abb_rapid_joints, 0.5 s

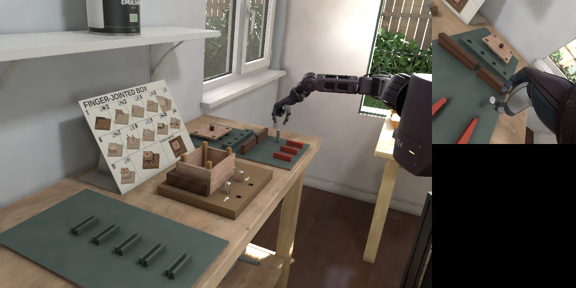R joints 110 112 -112 95 72 -52 16, 319 -596 105, 0 0 -100, 88 -48 0, 15, tips 13 20 104, 13 59 105, 6 36 63, -8 34 55, -18 33 50. Torso joints 709. Base. Camera 614 817 549, -2 -93 -37, -100 0 5
MoveAbsJ [110.2,112.4,-111.6,94.8,72.2,-52.0,16.2], vmax, fine, tool0;
g_MoveTo 14.7;
Set_thumb [13.1,20.2,104.1];
Set_index [12.8,58.7,105.4];
Set_middle [5.7,36.4,62.6];
Set_ring [-8.3,33.7,55.3];
Set_little [-18.0,32.9,50.0];
Set_torso [709.3];
Set_base [0.0,0.0,0.0];

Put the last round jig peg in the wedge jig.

MoveAbsJ [109.9,112.0,-113.6,94.5,71.7,-49.9,17.1], vmax, fine, tool0;
g_MoveTo 18.6;
Set_thumb [13.1,17.2,104.1];
Set_index [12.8,60.7,105.4];
Set_middle [5.6,36.4,62.8];
Set_ring [-8.3,33.8,55.3];
Set_little [-17.5,32.9,49.2];
Set_base [-0.1,-0.1,0.0];
